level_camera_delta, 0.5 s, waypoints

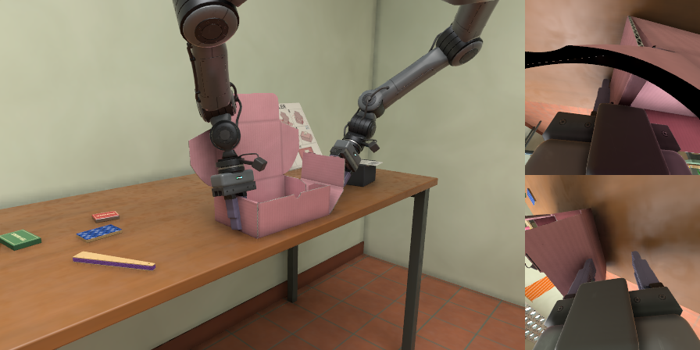R 203 266 1099, -52 72 -47, 53 70 48, 68. L -54 308 856, 15 97 -18, 74 1 67, 14. Base. Camera 326, 0 22 98, 100 0 0

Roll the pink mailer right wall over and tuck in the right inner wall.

R479507481492500509500 L503511498497499498496 B500500500
